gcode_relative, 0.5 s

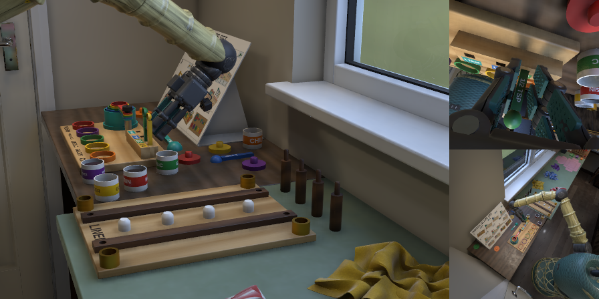R 690 -352 80, -70 11 -71, -16 -99 0, 21. Base. Camera 89 -1734 497, 47 83 -30, 87 -50 0

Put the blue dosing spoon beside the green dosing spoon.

G91 G1 X25.8 Y-9.4 Z5.4 A-3.2 B-8.3 C7.0 S21.3
